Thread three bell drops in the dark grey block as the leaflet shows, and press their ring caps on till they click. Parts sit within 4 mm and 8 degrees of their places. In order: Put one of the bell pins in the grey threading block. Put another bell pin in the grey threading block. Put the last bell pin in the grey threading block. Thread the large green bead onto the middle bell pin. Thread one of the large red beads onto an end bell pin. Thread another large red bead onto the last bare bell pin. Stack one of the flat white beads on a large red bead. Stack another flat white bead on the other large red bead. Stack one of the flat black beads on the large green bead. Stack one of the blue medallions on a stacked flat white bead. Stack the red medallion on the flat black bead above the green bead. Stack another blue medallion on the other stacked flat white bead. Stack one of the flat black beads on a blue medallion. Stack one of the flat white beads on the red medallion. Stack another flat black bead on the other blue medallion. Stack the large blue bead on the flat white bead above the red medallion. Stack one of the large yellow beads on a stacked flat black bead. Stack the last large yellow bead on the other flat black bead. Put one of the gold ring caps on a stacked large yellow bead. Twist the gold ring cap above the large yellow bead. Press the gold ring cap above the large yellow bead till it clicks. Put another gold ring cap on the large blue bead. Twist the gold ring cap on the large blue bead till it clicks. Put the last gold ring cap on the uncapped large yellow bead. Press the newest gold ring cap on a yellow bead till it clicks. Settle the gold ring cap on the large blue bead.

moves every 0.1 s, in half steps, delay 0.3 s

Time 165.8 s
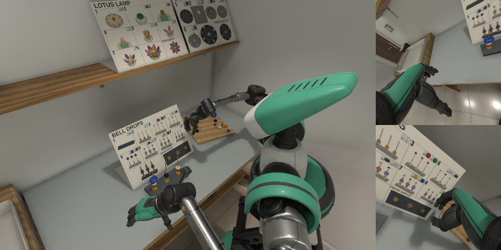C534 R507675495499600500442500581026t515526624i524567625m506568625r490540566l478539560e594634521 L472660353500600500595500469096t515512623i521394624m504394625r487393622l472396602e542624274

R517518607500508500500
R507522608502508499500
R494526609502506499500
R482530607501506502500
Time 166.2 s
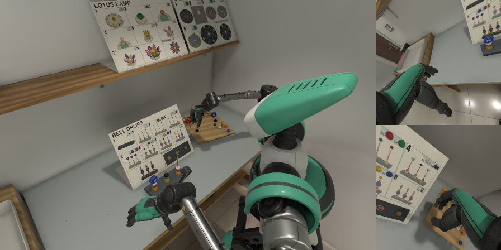C534 R514677517500600499446500584026t515526624i524567625m506568625r490540566l478539560e611634521 L472660353500600500595500469096t515512623i521394624m504394625r487393622l472396602e542624274

R473532603501506502500
R468534600501506502500
R464534598501506502500
R464536598503506500500e443506505
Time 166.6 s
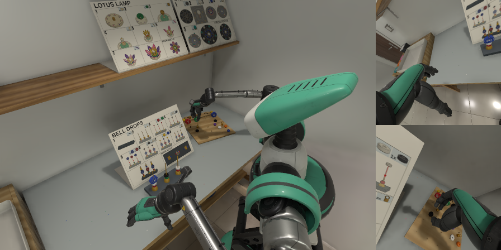C534 R513682540500600499450501587026t515526624i524567625m506568625r490540566l478539560e612634520 L472660353500600500595500469096t515512623i521394624m504394625r487393622l472396602e542624274

R466542591503506500500
R468544579501506502500
R477544555501504502500
R487538530
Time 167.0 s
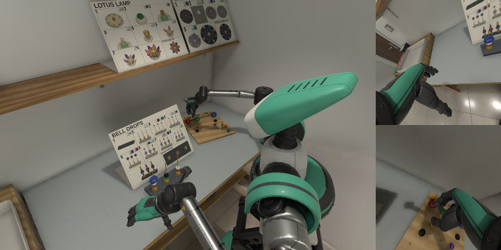C534 R507690561500600499454501589026t515526624i524567625m506568625r490540566l478539560e602637521 L472660353500600500595500469096t515512623i521394624m504394625r487393622l472396602e542624274

R494526511
R496512501
hold
hold
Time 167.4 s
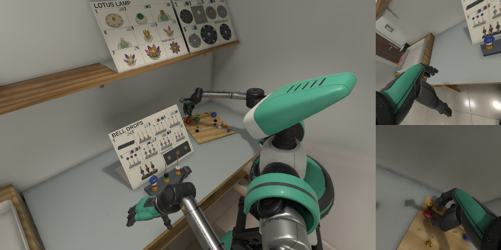C534 R502699574500600499456501590026t515526624i524567625m506568625r490540566l478539560e592639521 L472660353500600500595500469096t515512623i521394624m504394625r487393622l472396602e541625274

hold
hold
R500510500500502500500
R500522500
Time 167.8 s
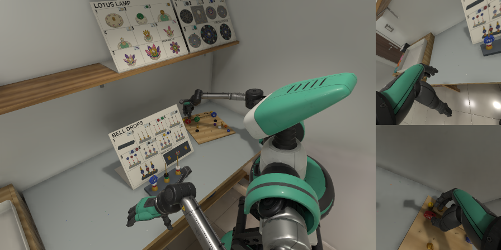C534 R501701574500600500456500590026t515526624i524567625m506568625r490540566l478539560e592639521 L472660353500600500595500469096t515512623i521394624m504394625r487393622l472396602e541625274

R502530499
R502530499500502500500
R500528500
R499524498
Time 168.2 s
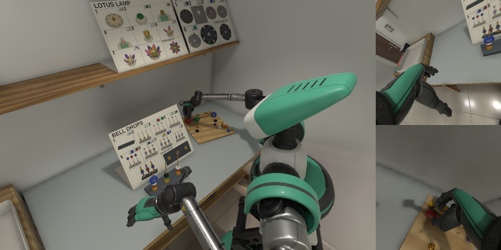C534 R501704574500600500457500590026t515526624i524567625m506568625r490540566l478539560e591640521 L472660353500600500595500469096t515512623i521394624m504394625r487393622l472396602e541625274

R500514500
hold
hold
R502498499
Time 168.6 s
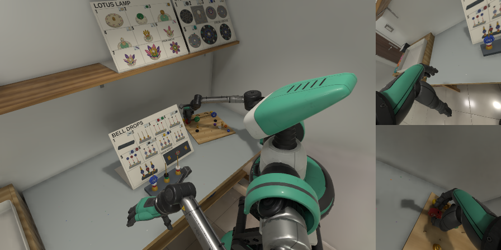C534 R501709574500600500458500591026t515526624i524567625m506568625r490540566l478539560e590642520 L472660353500600500595500469096t515512623i521394624m504394625r487393622l472396602e541625274

hold
hold
Rt500502500i500499500m500498500
Rt500504500i500497500m500496500
Rt499504500m500496500
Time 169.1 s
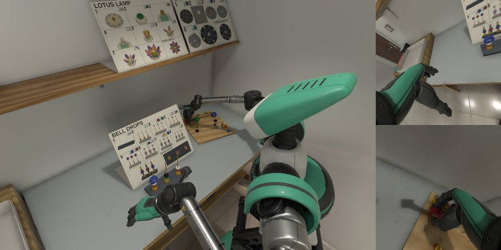C534 R502709574500600500458500591026t515526624i524567625m506568625r490540566l478539560e590642520 L472660353500600500595500469096t515512623i521394624m504394625r487393622l472396602e541625274

Rt499504500i500497500m500496500
Rt500504500i500497500m500496500
Rt500504500i500497500m500496500
Rt500504500i500497500m500495500
Rt500504500i500496500m500495500
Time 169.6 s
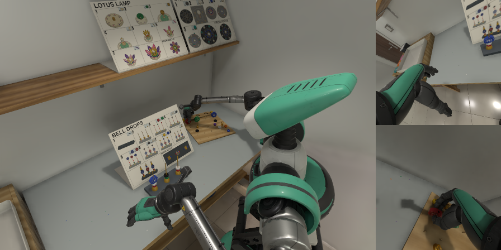C534 R502709574500600500458500591017t515531624i524564625m506563625r490540566l478539560e590642520 L472660353500600500595500469096t515512623i521394624m504394625r487393622l472396602e541625274

Rt500504500m500495500
Rt500499500i500496500m500501500
Rt500504499i499500500m500498499
Rt501508497i499498499m499496498r500500498l501501498
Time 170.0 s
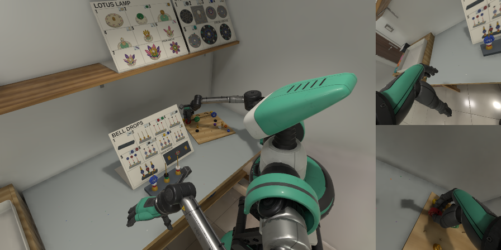C534 R502709574500600500458500591010t515534625i524560625m507558626r490540566l478539560e590642520 L472660353500600500595500469096t515512623i521394624m504394625r487393622l472396602e541625274

Rt501513496i499497498m499493497r500500497
Ri500496498l501501497
Ri499495498r500500497
Rt501510497r500500497l500500498
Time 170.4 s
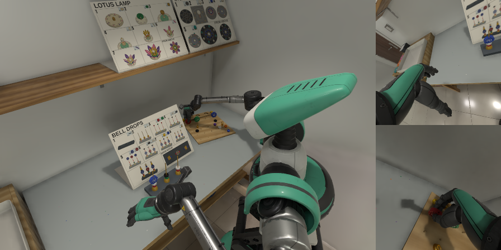C534 R502709574500600500458500591008t515535624i523560625m506558625r490540565l479539559e590642520 L472660353500600500595500469096t515512623i521394624m504394625r487393622l472396602e541625274

Ri499495499r500500497l500500498
hold
Rt500510497r500500497l500501498
R500496500
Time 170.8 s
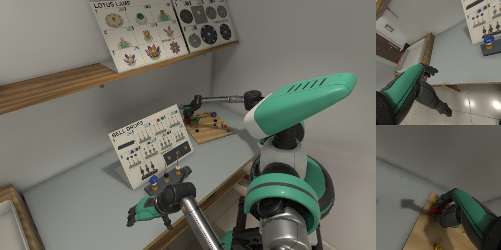C534 R502709574500600500458500591008t515536624i523560625m506558625r490540562l479540556e590642520 L472660353500600500595500469096t515512623i521394624m504394625r487393622l472396602e541625274

R500478500r500501497l500501498
R502458499
R506446489l500501498
R512446474r500501499
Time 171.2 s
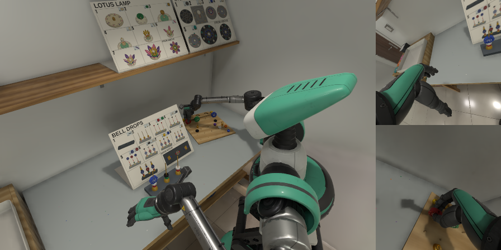C534 R502709574500600500458500591008t515536624i523560625m506558625r490540559l478541553e590642520 L472660353500600500595500469096t515512623i521394624m504394625r487393622l472396602e541625274

R526454445500498500500
R541462419500494500500
R550472403499494498500r499501499
R551478397499494498500
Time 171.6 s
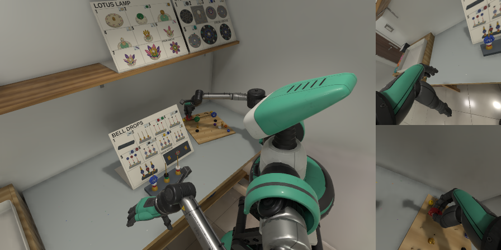C534 R503698570499600500458499591008t515536624i523560625m506558625r490541557l478542551e594639521 L472660353500600500595500469096t515512623i521394624m504394625r487393622l472396602e541625274

R545480394499492498500
R540480393497492500500
R523478390497492500500
R506476388499492498500
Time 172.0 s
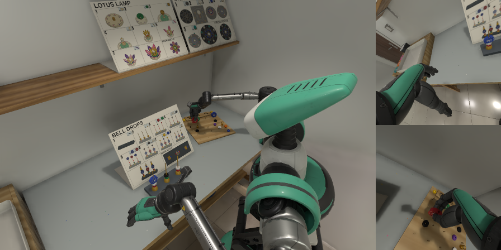C534 R514692550499600501454499589008t515536624i523559625m506558625r490542556l478542551e609636521 L472660353500600500595500469096t515512623i521394624m504394625r487393622l472396602e541625274

R489476387497492497500
R478476387496492498500
R469476389497492500500e443500510
R463474391499492498500e426498509
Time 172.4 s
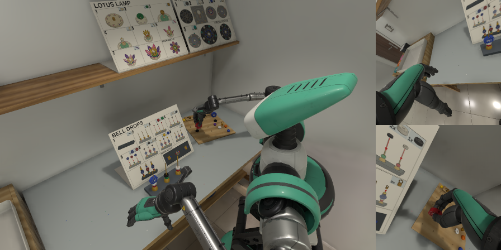C534 R518687528499600501449499586008t515536624i523559625m506558625r489542556l478542551e616635519 L472660353500600500595500469096t515512623i521394624m504394625r487393622l472396602e541625274

R457474394499492498500
R453476395499492498500
R449474396500492500500
R447474397500492500500
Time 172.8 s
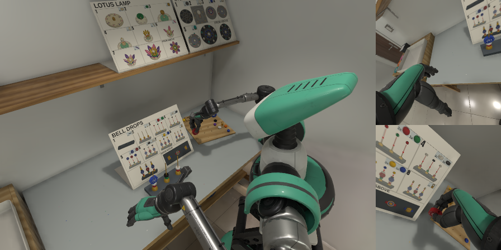C534 R511682505500600500444500583008t515536624i523559625m506558625r489542556l478542551e605635521 L472660353500600500595500469096t515512623i521394624m504394625r487393622l472396602e541624274

R447476400499492498500e391492476
R444476403497492500500e393488466
R441476403498492501500e396488458
R441476403500492500500e400490450
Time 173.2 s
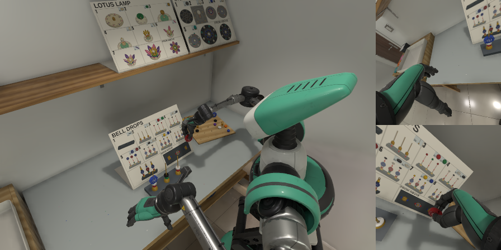C534 R501677483500600500440500580008t515536624i523559625m506558625r489542556l478542551e584635520 L472660353500600500595500469096t515512623i521394624m504394625r487393622l472396602e541625274

R440474404500492500500e405490443
R439476407498492501500e413488438
R442478413498492501500e427476439
R448478423500492503500e442462440
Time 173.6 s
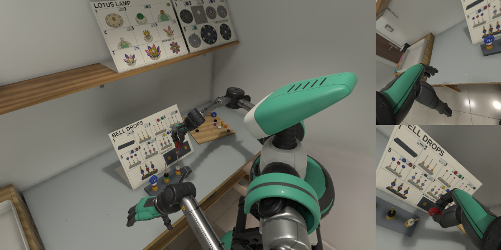C534 R489672463500600500435500576008t515536624i523559625m506558625r489542556l478542551e562633511 L472660353500600500595500469096t515512623i521394624m504394625r487393622l472396602e541625274

R461484444e459472453
R475490463e474484467
R488496484500498500500e488500486
Re497500497
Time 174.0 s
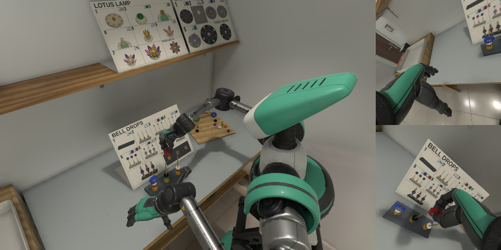C534 R477668445500600500431500573008t515536624i523559625m506558625r489542556l478542551e546628497 L472660353500600500595500469096t515512623i521394624m504394625r487393622l472396602e541625274

hold
hold
hold
Rt499510497r500501500
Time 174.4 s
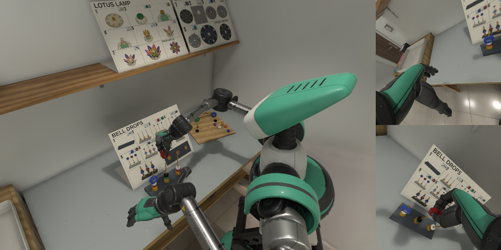C534 R475667442500600500431500572008t515536624i523559625m506558625r489542556l478542551e542626493 L472660353500600500595500469096t515512623i521394624m504394625r487393622l472396602e541625274

hold
hold
R500502500
R502506499500498500500
R502510499
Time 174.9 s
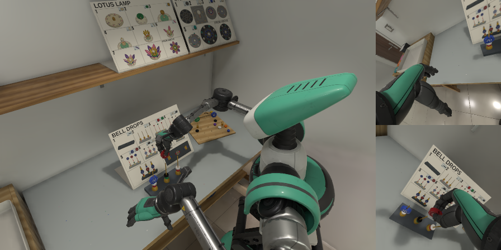C534 R475667442500600500431500572008t514536624i523559625m506558625r490543556l478542551e542626493 L472660353500600500595500469096t515512623i521394624m504394625r487393622l472396602e541625274

R502510499500496500500
R500512497500496500500
R499512498500496500500
R499512498500496500500
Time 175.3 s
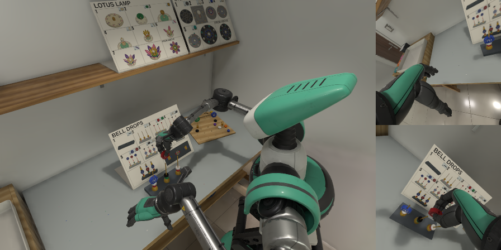C534 R475668442500600500430500571008t514536624i523559625m506558625r490543556l478542551e542627493 L472660353500600500595500469096t515512623i521394624m504394625r487393622l472396602e541625274

R500510500500496500500
R502510499
R502510499500496500500
R499512498
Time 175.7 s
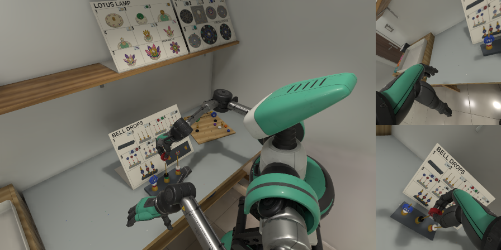C534 R475671441500600500428500569008t514536624i523559625m506558625r490543556l478542551e542628494 L472660353500600500595500469096t515512623i521394624m504394625r487393622l472396602e541625274

R500512500500498500500
R500512500500498500500
R500510503
R501510504
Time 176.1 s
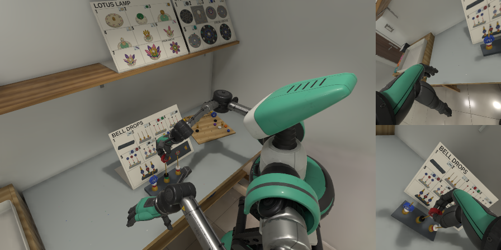C534 R475673441500600500426500568008t514536624i523559625m506558625r490543556l478542551e543629494 L472660353500600500595500469096t515512623i521394624m504394625r487393622l472396602e541625274

R501508504
R500510503
R500510500
R500508500
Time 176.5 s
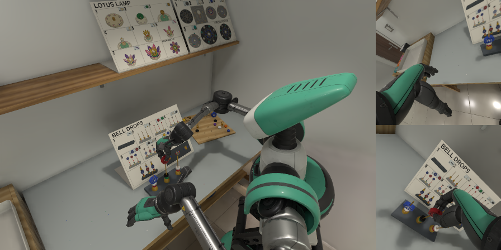C534 R475675441500600500426500567008t514536624i523559625m506558625r490543556l478542551e543630495 L472660353500600500595500469096t515512623i521394624m504394625r487393622l472396602e541625274

R500504500t501510497
hold
hold
hold
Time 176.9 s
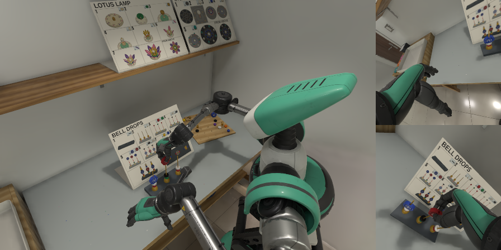C534 R475677442500600500426500567008t514536624i523559625m506558625r490543556l478542551e543631495 L472660353500600500595500469096t515512623i521394624m504394625r487393622l472396602e541625274

R502520499
R502544499
R500564500e501522502
R500568500e501524502
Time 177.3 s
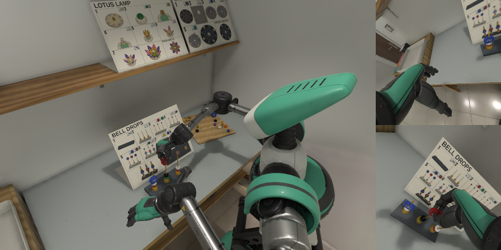C534 R475678442500600500426500567008t514536624i523559625m506558625r490543556l478542551e543631495 L472660353500600500595500469096t515512623i521394624m504394625r487393622l472396602e541625274

R500558500e500522500
R500542500
R500518500
R500506500
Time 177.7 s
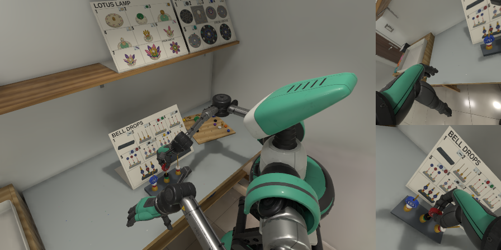C534 R475689442500600500426500567008t514536624i523559625m506558625r490543556l478542551e543636495 L472660353500600500595500469096t515512623i521394624m504394625r487393622l472396602e541625274

hold
hold
Rt501508498i500497499m500495498
Rt500503499i500499499m500498499
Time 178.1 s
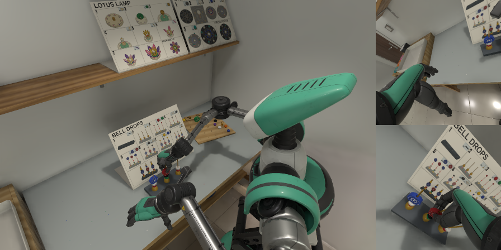C534 R475695442500600500426500567008t514536624i523559625m506558625r490543556l478542551e543638495 L472660353500600500595500469096t515512623i521394624m504394625r487393622l472396602e541625274

Rt500499500i500501500m500501500
Rt500499500i500501500m500502500
Rt500498500i500502500m500502500
Rt500498500i500503500m500502500
Rt500494500i500506500m500506500r500499501l500499501
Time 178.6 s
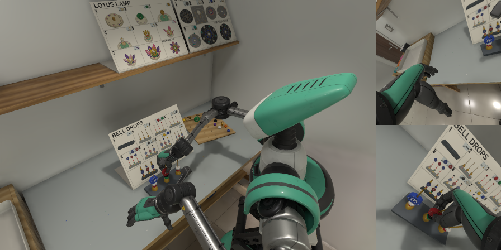C534 R475695442500600500426500567009t514534624i523560625m506558625r490543556l478542551e543638495 L472660353500600500595500469096t515512623i521394624m504394625r487393622l472396602e541625274

Rt500493500i500506501m500507500r500498504l500500503
Rr500499503l500499504
Rt501497500r500499507l501497504
Rl501498504
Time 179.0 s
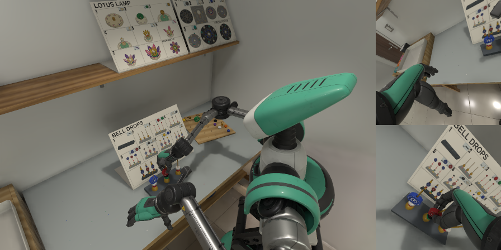C534 R475695442500600500426500567016t514532625i523563625m506562625r490543556l478542551e543638495 L472660353500600500595500469096t515512623i521394624m504394625r487393622l472396602e541625274

Rl501499504
R502496499r500500502
R502478499500498500500r500500502
R500454500
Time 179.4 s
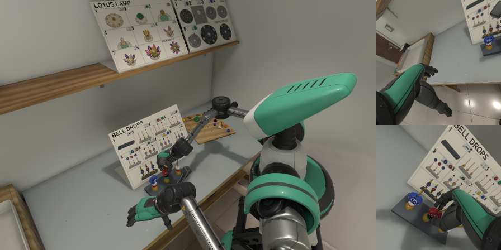C534 R475695442500600500426500567026t515526624i523567626m506567625r490541563l478539556e543638495 L472660353500600500595500469096t515512623i521394624m504394625r487393622l472396602e541625274

R501432502
R504420505e504464505
R513432518500502500500e515466514
R526450539500504500500
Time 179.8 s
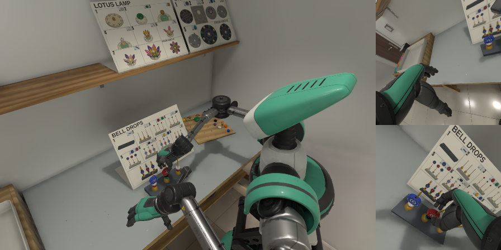C534 R475691442500600500425500566026t515526624i523567626m506567625r490541566l479539559e543637495 L472660353500600500595500469096t515512623i521394624m504394625r487393622l472396602e541625274

R544474565500506500500
R560494586499506498500
R565506595499508498500e588502567
R565510595500508500500
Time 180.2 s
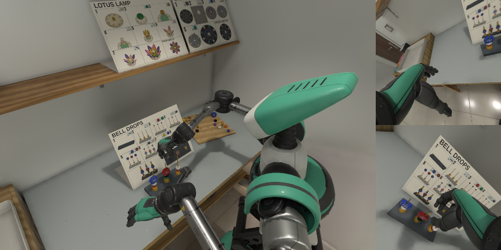C534 R477677445499600500426499567026t515526624i523567626m506567625r490541566l479539559e547630498 L472660353500600500595500469096t515512623i521394624m504394625r487393622l472396602e542624274

R566512594502508499500
R566514594502508499500
R565514595502508499500
R563514596500508500500
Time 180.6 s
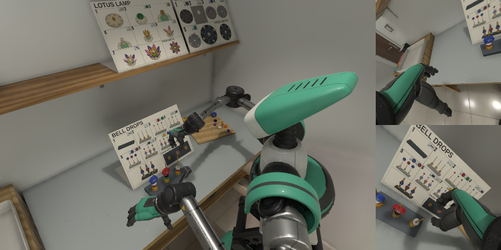C534 R490677464499600500430500571026t515526624i523567626m506567625r490541566l479539559e564631512 L472660353500600500595500469096t515512623i521394624m504394625r487393622l472396602e542624274

R562514598500508500500
R560512599502508499500
R559514597502508499500
R556514600500508500500
